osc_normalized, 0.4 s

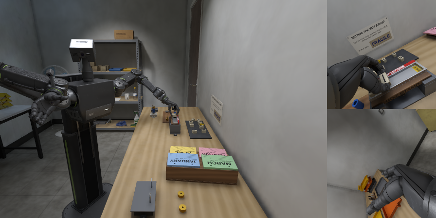R 436 -428 408, 99 -15 2, -13 -92 -38, 81, tips 13 -10 103, 18 89 104, 3 90 105, -11 90 102, -24 88 86. L 403 471 118, 30 -17 -94, -83 -53 -17, 27, tips 12 -19 105, 20 -58 105, 6 -58 105, -8 -35 49, -18 -34 45. Base. Camera 1015 -708 566, -49 82 -29, 86 52 0

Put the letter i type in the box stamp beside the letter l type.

[0.000, 0.000, 0.000, 0.000, 0.000, 0.000, -1.00, 0.000, 0.000, 0.000, 0.000, 0.000, 0.000, 0.000, 0.000, 0.000, 0.000, 0.000, 0.000, 0.000, 0.000, 0.000, -0.007, 0.004, -0.040, -0.053, 0.088, 0.001, 0.71, -0.004, 0.011, -0.004, -0.004, -0.006, 0.003, 0.002, -0.007, -0.004, 0.001, 0.007, 0.016, -0.002, 0.006, 0.011, 0.000, 0.000, 0.000]
